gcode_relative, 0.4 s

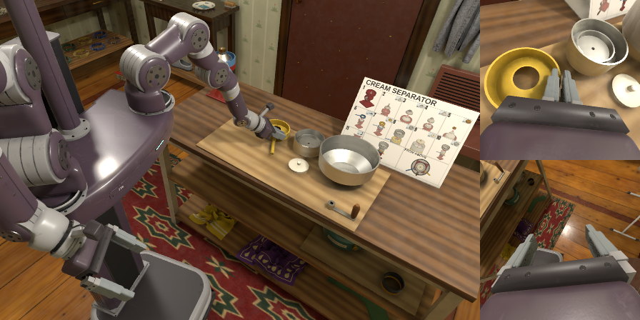R 268 -252 309, 64 24 -73, 35 -94 0, 94. L 356 614 46, 64 49 -58, 61 -79 0, 11. Base. Camera 591 -501 933, -26 69 -68, 93 36 1

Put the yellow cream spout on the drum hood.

T2 G91 G1 X-0.5 Y0.4 Z5.5 A0.0 B0.0 C-0.2 S0.3
